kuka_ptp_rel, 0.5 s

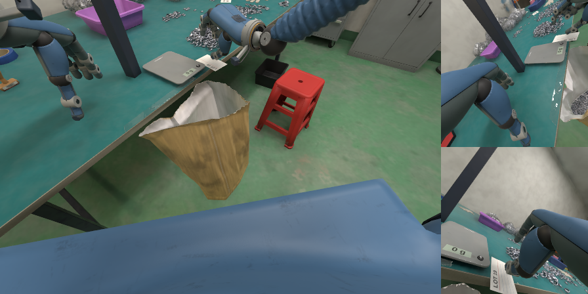R joints 123 27 30 101 -31 38 -22, 869 -108 827, 61 33 -72, 63 34 70, 44, tips 26 27 197, 26 123 199, 11 70 119, -19 65 106. L joints 168 3 -2 129 -9 -1 5, 582 288 855, 0 0 -100, -100 0 0, 154, tips 26 17 196, 37 -167 198, 7 -168 200, -22 -169 194. Torso joints 14. Camera 91 -13 1169, 58 -11 -81, -18 -98 0

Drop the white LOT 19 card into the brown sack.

R: PTP_REL {A1 0.17, A2 5.16, A3 -1.95, A4 5.86, A5 -4.61, A6 3.76, A7 -0.87}
R: GRIP(26.8)
R: SET_thumb({thumb_x 2.8, thumb_y 11.0, thumb_z -20.4})
R: SET_index({index_x 4.2, index_y -10.9, index_z -20.0})
